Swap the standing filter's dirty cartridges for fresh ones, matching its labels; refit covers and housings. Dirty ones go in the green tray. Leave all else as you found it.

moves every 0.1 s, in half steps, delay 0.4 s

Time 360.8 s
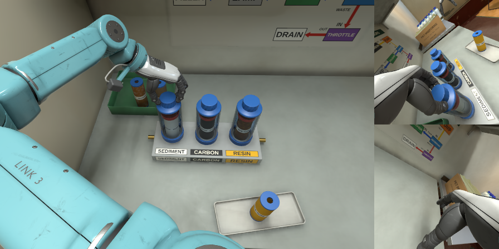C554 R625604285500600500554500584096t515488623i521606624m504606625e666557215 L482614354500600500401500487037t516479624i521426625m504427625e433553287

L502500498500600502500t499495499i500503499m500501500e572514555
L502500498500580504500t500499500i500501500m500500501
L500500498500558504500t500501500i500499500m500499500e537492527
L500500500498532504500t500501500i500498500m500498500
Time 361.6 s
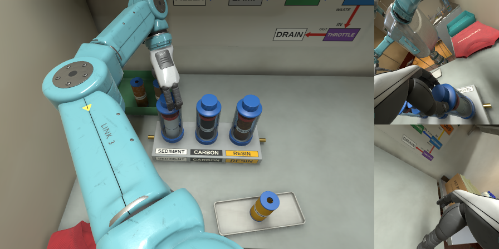C554 R625604285500600500554500584096t515488623i521606624m504606625e666557215 L482614354501600500459500591039t516481625i522426625m504427625e457564311

hold
L498500500500496500500i499499500
L498500500500476500500
L500500500500450500500
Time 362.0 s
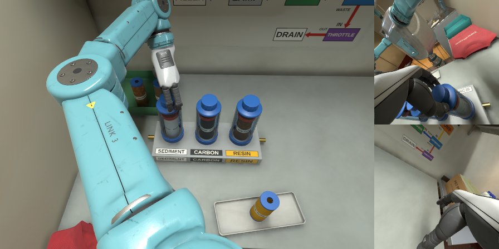C554 R625604285500600500554500584096t515488623i521606624m504606625e666557215 L482614354500600500463500593048t516485625i522422625m504422625e459563312

L500500498500424500500
L498500500500406500500
L498500500500396498500
L500500500502394498500
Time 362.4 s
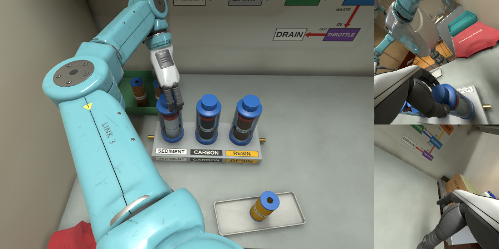C554 R625604285500600500554500584096t515488623i521606624m504606625e666557215 L482614354500600500452500588051t515487625i521421625m504421625e458563311

L500498500500392498500
L500498500500392498500e437462422
L500500498500396498500
L500500498500398498500
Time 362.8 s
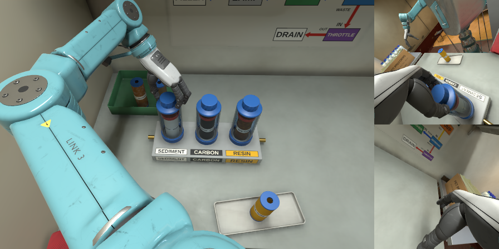C554 R625604285500600500554500584096t515488623i521606624m504606625e666557215 L482614354499600500407499537051t515487625i521420625m504421625e445561301

L498500500500410500500
L500498500502424498500e492452471
L502500498502432498500
L502500498500434498500
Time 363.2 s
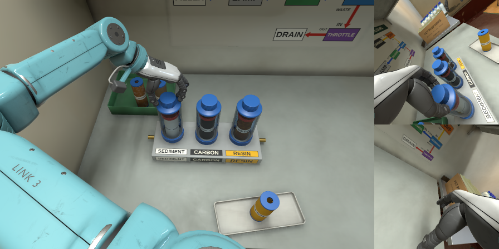C554 R625604285500600500554500584096t515488623i521606624m504606625e666557215 L482614354499600499408499462051t515487625i521420625m504421625e432554285

L502500500500434498500
L502500500500434500500
L500500500500428500500
L500500502500414500500
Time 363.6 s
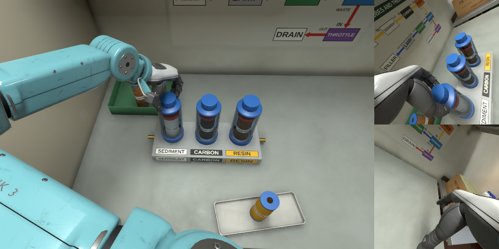C554 R625604285500600500554500584096t515488623i521606624m504606625e666557215 L482614353499600500442499418051t515487625i521420625m504421625e429544278

L500498504500400500500
L500498504502394500500
L500500502502400500500t500495500i500504500m500504500
L500500500500416500500t500494500i500505500m500505500
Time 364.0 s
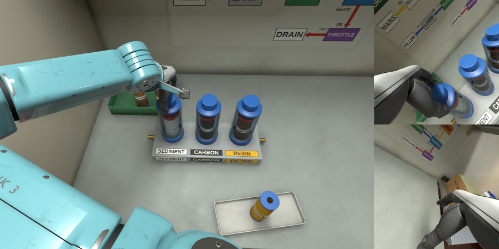C554 R625604285500600500554500584096t515488623i521606624m504606625e666557215 L482614353500600499490499401051t515487625i521420625m504421625e430543279

L500500500500438500500i500505500m500505500
L500500498500466502500t500495500i500505500m500504500
L500502498498498502500t500493499i500505500
L500502500498534500500t501480495i500513497m500506498
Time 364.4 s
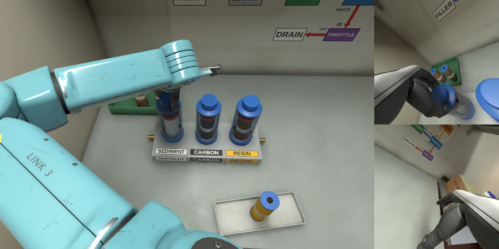C554 R625604285500600500554500584096t515488623i521606624m504606625e666557215 L482614354501600501558500419047t515484625i521422625m504423625e435554290

L500502500500564500500t503469490i499520494m501510496
L500500500500588500500t502475493i499517496m501508498
L500500500500600500500t501477494i499515496e462438433
L500502498500606500500t501481495i500514497
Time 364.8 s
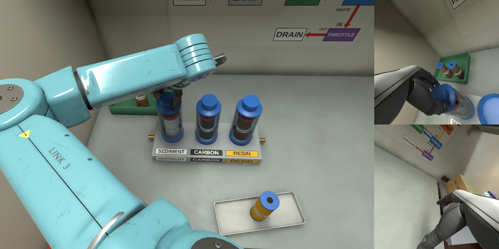C554 R625604285500600500554500584096t515488623i521606624m504606625e666557215 L482614354500600500571500429038t515480624i521426626m504427625e439560296

L500502498498602498500t500484497i500511498m500506499
L500500498498586498500t500488497i500509498m500504499
L500500500500570498500t500491498i499508499
L498502500500564500500t500492499i499506499m501503499
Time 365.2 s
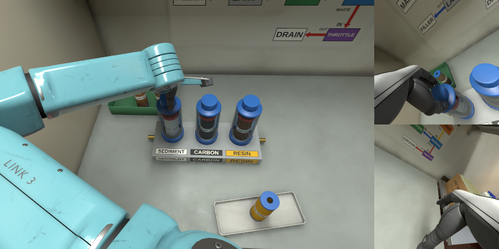C554 R625604285500600500554500584096t515488623i521606624m504606625e666557215 L482614354500600500524500403036t516478624i521427625m504428625e432549285

L498500500500564500500t500492499
L498500500500564500500t500491499i500507499e499532510
L500502500500566500500t500490498i500508498m500504499
L500502500500576500500
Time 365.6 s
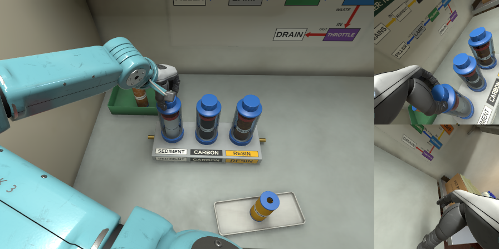C554 R625605285500600500554500584096t515488623i521606624m504606625e666557215 L482614354500600499455499411037t515479624i521427625m504427625e430542278

L500500500500590500500i499508499
L500500500500602500500t499489498i499509499
L502500500502606500500t499488498m501505499
L502502500502606500500
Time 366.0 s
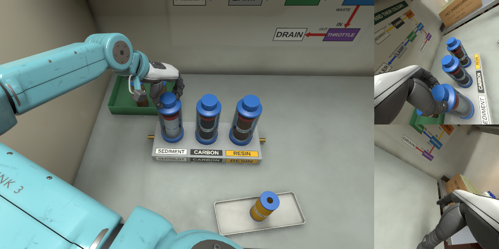C554 R625604285500600500554500584096t515488623i521606624m504606625e666557215 L482614354500600499419499441037t516479624i521427625m504427625e430546280

L500502500500608500500m501504499
L500502500500608502500t499490498i500507498e577532576
L502502500500606502500t500491499i500506499m500503500
L502500500502594502500t500496500i500503500m500501500
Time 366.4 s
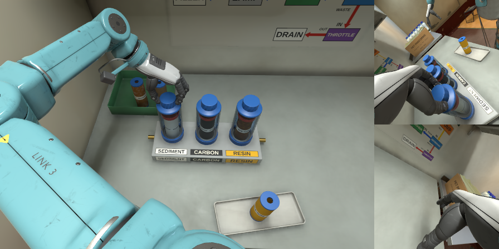C554 R625604285500600500554500584096t515488623i521606624m504606625e666557215 L482614354500600500400500501037t516479624i521427625m504428625e436556291

L500500500500576502500t500499500i499500500m500499500
L500500500500554502500t499500500i500499500e534496520
L500502500502528502500t499501500i500498500m500498500
L500502500502496502500t499501500i500497500m500497500
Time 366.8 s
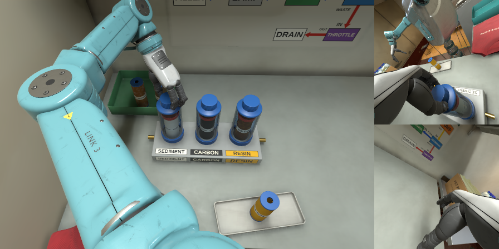C554 R625604285500600500554500584096t515488623i521606624m504606625e666557215 L482614354501600500436501577037t516480625i521427625m504428625e451563307

L500502500500464502500t499502500i500496500m500496500
L500502502500434502500t499505499i500495500m500495500
L498502502502412502500m500496500
L498500500502398500500t500502500
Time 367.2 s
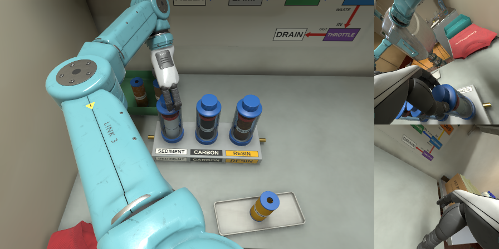C554 R625604285500600500554500584096t515488623i521606624m504606625e666557215 L482614354501600500463500593041t516482625i521426626m504426625e458564312

L498498500500394498500
L498498500500392498500
L500498500500392498500
L500500498500394500500e443462422
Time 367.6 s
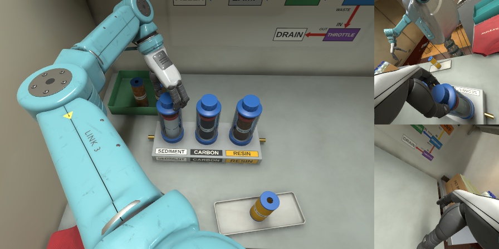C554 R625604285500600500554500584096t515488623i521606624m504606625e666557215 L482615354499600500422499563051t515487624i521421626m504421625e451563307

L498500498500396500500
L498500500502404498500
L500500500502418498500e483452458
L502498500502428498500
